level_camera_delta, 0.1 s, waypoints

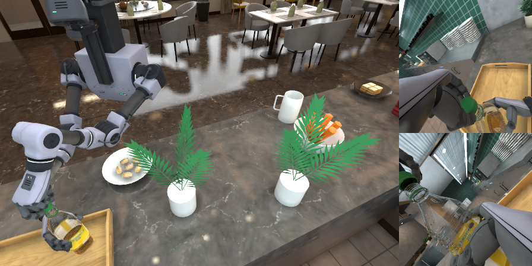R -473 748 329, 100 4 -7, -7 -5 -100, 72, tips 16 3 124, 25 92 125, 5 88 126, -15 89 122, -38 94 107. L -488 576 325, 0 100 0, 33 0 94, 29, tips 15 -21 125, 22 -65 125, 5 -64 125, -12 -43 55, -28 -40 51. Base. Camera 883, -2 66 75, 100 2 0

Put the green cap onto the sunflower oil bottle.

R500500500501500501485t501543494i498479500m500480497r500495500l500498501 L500503501500500500486t502478494i499509497m500510496r500500500l500500500 B500500500
